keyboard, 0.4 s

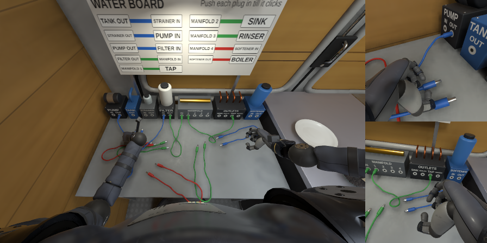R 307 539 270, -47 87 14, 27 0 96, 14, tips 17 26 106, 17 67 107, 6 44 74, -10 40 66, -21 39 60. L -315 702 397, 2 86 51, 100 0 -4, 14, tips 18 -27 106, 17 -67 108, 6 -44 74, -10 -40 66, -22 -39 60. Base. Head -6 54. Camera 703, 0 81 59, 100 0 0

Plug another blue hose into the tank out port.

L> x9 thumb 1 -3 0 index 1 7 0
